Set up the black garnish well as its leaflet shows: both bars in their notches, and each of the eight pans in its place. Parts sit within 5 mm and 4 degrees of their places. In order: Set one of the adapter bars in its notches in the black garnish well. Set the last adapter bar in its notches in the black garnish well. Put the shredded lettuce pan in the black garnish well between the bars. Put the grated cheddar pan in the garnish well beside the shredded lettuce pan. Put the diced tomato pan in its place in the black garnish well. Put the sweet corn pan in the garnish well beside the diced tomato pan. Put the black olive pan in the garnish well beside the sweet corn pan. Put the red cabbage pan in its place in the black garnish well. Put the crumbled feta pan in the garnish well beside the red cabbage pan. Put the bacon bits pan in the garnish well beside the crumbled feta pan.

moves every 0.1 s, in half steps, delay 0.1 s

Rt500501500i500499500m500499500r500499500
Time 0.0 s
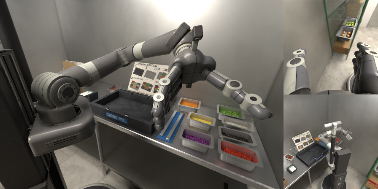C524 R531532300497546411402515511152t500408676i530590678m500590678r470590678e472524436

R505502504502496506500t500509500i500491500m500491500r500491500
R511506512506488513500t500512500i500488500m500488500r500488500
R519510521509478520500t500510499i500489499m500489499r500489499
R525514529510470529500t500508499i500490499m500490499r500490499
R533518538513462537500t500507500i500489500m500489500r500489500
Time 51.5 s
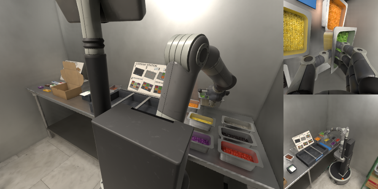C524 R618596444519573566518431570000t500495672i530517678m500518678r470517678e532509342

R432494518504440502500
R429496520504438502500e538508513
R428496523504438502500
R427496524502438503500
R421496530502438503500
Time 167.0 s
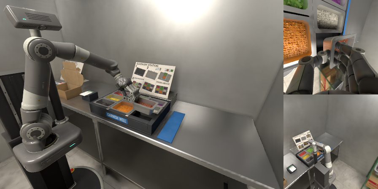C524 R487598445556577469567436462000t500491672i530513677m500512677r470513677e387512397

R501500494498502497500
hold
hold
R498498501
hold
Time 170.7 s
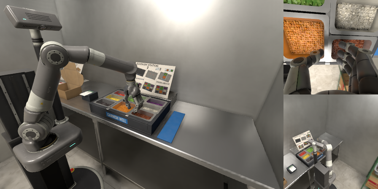C524 R485611446505600498587494450042t500466675i530532678m500531678r470532677e403516392

R492450481499494484500t500490501i500510500m500510501r500510501
R485450464498488470500t500491500m500509500
R479450452496482459500
R480452446493480454500
R477446435488476455500
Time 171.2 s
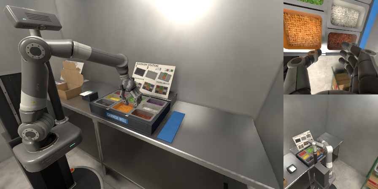C524 R482598437530595497587471460061t500457676i530541678m500541678r470541678e377509386

R475436425483472458500
R476438427481474472500
R481448438482478488500
R490462451486486497500
R493472466492492498500
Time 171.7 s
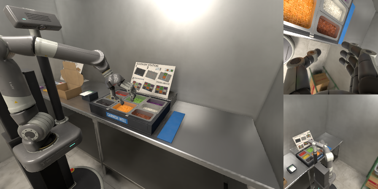C524 R477582419556583495582444487062t500457676i530542678m500541678r470541678e350509380

R495484482494496499500
R498494494
hold
hold
hold
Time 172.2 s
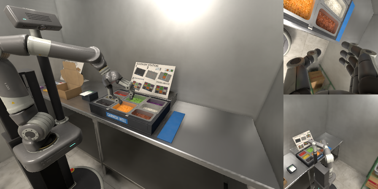C524 R476579415556582494582443491062t500457676i530542678m500541678r470541678e348510380

hold
hold
hold
hold
hold
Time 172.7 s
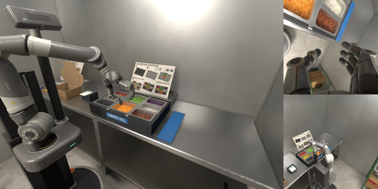C524 R476579416556582493582443491062t500457676i530542678m500541678r470541678e348510380

hold
hold
hold
hold
hold
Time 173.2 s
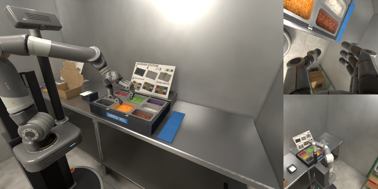C524 R476579416556582493582443491062t500457676i530542678m500541678r470541678e348510380

done
